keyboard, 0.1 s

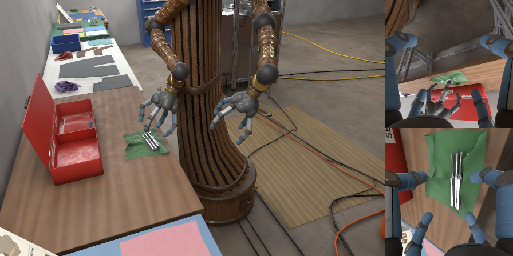R -204 662 1149, -48 85 -22, 84 37 -39, 115, tips 0 -68 179, 67 0 179, 0 67 179, -67 0 179. L 133 626 1071, -50 86 9, 47 36 -81, 160, tips 0 89 179, 90 0 179, 0 -90 179, -90 0 179. Base. Camera 1599, -2 51 86, 100 3 0

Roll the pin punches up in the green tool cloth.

R> d1 f1 w1 z7 thumb 0 3 0 index -2 0 0 middle 0 -2 0 ring 2 0 0 L> x1
